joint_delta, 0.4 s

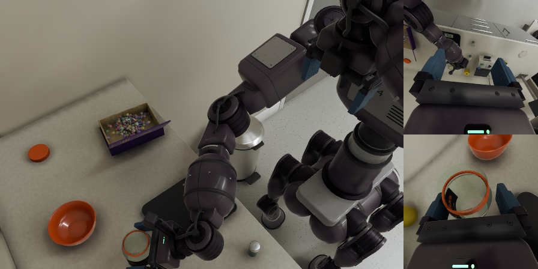R joints 78 21 -54 56 -2 -86 -91, 859 -131 67, 68 -59 -44, -65 -76 0, 94. L joints 123 42 -56 100 121 -109 95, 459 -23 442, 0 0 -100, 0 100 0, 94. Torso joints 206. Camera 898 163 841, -38 -48 -79, -79 61 0

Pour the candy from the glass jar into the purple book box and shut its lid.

R492513503591500425495500
